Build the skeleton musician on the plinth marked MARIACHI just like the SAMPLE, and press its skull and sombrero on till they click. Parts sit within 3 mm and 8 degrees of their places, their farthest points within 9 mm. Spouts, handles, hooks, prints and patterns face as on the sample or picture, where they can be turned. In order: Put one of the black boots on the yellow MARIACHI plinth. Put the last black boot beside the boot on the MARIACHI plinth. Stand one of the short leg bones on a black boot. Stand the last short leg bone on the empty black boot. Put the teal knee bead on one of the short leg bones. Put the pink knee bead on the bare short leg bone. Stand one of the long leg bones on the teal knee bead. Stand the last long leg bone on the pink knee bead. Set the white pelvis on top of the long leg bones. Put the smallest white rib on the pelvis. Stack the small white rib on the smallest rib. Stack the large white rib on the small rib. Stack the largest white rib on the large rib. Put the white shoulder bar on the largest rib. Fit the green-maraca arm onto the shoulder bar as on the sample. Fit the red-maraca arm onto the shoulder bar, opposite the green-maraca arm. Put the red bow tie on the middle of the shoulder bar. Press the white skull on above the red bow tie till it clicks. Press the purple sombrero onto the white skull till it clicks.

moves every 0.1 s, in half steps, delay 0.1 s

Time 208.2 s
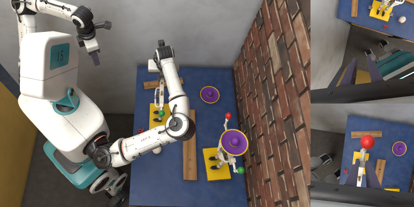C564 R513787424500598517600500498019e526722338 L438758431500600499539500408030e373708465

R498510498500502500500
R498512498
R500510500
R502510500
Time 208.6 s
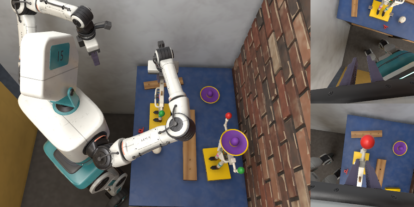C564 R513788424500598518600500497019e526723338 L438758431500600499539500408030e373708465

R500510500
R500508500
R500506500
hold
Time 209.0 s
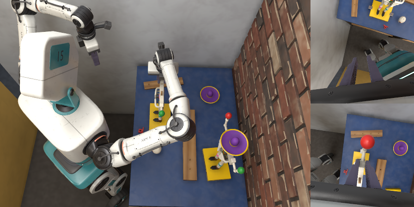C564 R513790424500598517600500497019e527724338 L438758431500600499539500408030e373708465

hold
hold
R500504500
R500508502
R500512502
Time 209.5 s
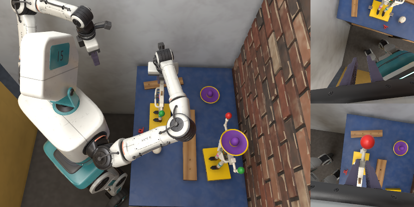C564 R513791424500598517600500497019e527724339 L438758431500600499539500408030e373708465

R500512502
R500512500
R500510500
R500506500
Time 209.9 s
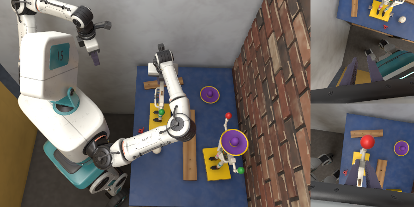C564 R513794424500598517600500497019e527725339 L438758431500600499539500408030e373708465

R500502500500500500512
hold
hold
hold
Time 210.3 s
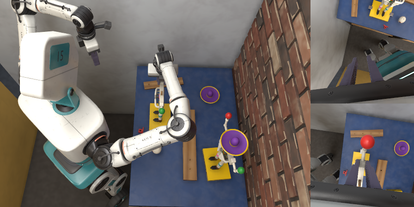C564 R513794424500598518600500497019e527725339 L438758431500600499539500408030e373708465

hold
hold
hold
hold
R500488500
